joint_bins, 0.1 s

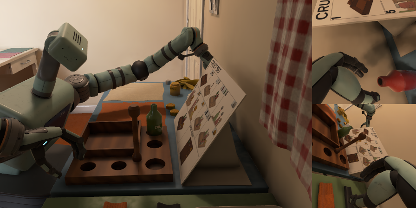R joints 137 142 -80 126 159 -75 -21, 417 -355 172, 38 14 -91, 52 79 34, 40, tips 13 13 104, 18 66 105, 4 65 105. L joints 104 66 -32 65 107 -99 -9, 748 331 162, 32 27 -91, -64 77 0, 44, tips 12 -11 105, 18 -68 106, 4 -68 105. Torso joints 45. Base. Camera 671 -783 482, -15 92 -37, 99 15 -2

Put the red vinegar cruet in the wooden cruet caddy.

128 128 128 128 128 128 128 126 128 128 128 128 128 128 128 128 128 125 129 128 131 127 130 128 141 128 128 128 128 128 128 128 128 128 128 128 128 128
